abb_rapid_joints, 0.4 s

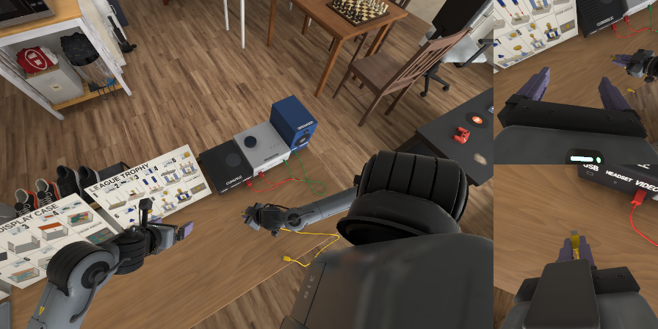R joints -25 36 -39 111 22 -48 34, 283 -216 105, 48 -1 -88, -2 -100 0, 16. L joints 66 25 -81 102 -66 -19 -89, 443 -33 337, 11 -42 -90, -92 -39 7, 94. Torso joints 707. Base. Camera 191 -54 979, 22 -39 -90, -87 -50 0
T_ROB_R: MoveAbsJ [-25.2,36.1,-39.2,111.0,21.9,-48.5,34.4], vmax, fine, tool0;
T_ROB_R: g_MoveTo 15.8;
T_ROB_L: MoveAbsJ [66.4,24.9,-81.0,102.3,-66.3,-19.2,-89.5], vmax, fine, tool0;
T_ROB_L: g_MoveTo 94.0;
Set_torso [706.9];
Set_base [0.0,0.0,0.0];

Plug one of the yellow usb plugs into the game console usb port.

T_ROB_R: MoveAbsJ [-15.9,25.7,-37.4,99.7,27.5,-54.3,38.0], vmax, fine, tool0;
T_ROB_R: g_MoveTo 0.4;
T_ROB_L: MoveAbsJ [66.3,24.9,-81.0,102.1,-66.1,-19.2,-89.7], vmax, fine, tool0;
Set_torso [708.2];
Set_base [0.1,-0.1,0.0];
